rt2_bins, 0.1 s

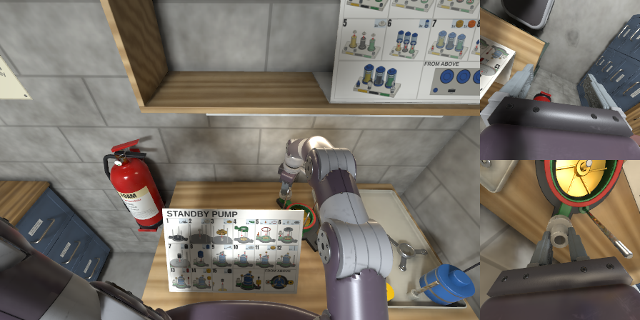R 582 -184 107, 1 1 -100, -85 53 -1, 31. L 137 388 215, 0 -1 -100, -30 95 -1, 94. Base. Camera 26 3 805, 72 1 -69, 1 -100 0

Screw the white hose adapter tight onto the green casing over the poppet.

0 128 128 128 129 128 86 252 128 128 128 128 128 128 0 128 128 128
